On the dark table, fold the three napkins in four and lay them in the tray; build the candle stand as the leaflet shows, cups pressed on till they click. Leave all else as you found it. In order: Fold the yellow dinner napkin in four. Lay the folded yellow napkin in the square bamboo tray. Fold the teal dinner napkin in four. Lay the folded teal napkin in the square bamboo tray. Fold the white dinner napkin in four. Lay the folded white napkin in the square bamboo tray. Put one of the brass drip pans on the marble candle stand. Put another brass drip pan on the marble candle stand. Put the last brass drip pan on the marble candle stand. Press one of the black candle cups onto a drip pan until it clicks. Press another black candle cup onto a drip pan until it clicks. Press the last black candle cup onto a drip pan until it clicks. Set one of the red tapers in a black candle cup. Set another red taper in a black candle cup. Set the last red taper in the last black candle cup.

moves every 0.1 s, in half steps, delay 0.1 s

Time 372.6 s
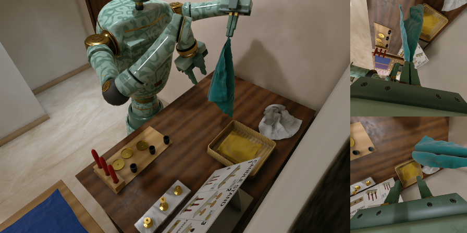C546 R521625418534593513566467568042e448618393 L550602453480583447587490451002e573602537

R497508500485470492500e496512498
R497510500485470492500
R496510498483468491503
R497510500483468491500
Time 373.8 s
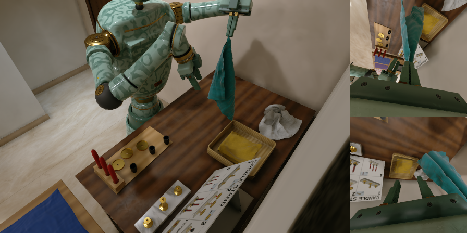C546 R520631417541591507517486598045e442621391 L550602453480583447587490451002e573602537

R499506501493484495500e483490494
R499512501488474492500
R500514503486470488500
R498516504488470484500
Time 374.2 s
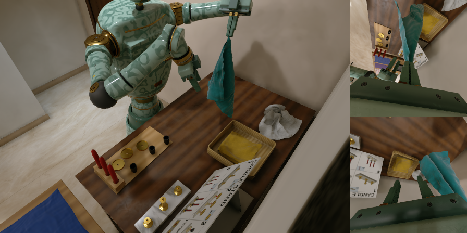C546 R520633418543590507503491600045e438618389 L550602453480583447587490451002e573603537

R497520506491472478500
R498524507494472476500
R498528510495472477500
R495534513494474476500
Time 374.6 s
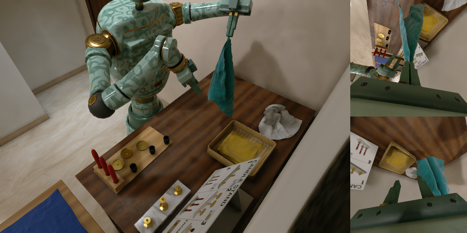C546 R520637419555583512480499598045e434630389 L550602453480583447587490451002e573603537

R494536514494474476500
R494538517495472477500e466578523
R494540517494472476500
R492540518497476476500
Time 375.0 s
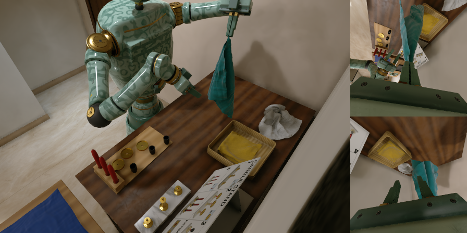C546 R519645422565572522460508591045e427646393 L550602453480583447587490451002e573603537

R492538521505486476500
R493538522512498475500
R496538525519506477500
R496538528522510477500
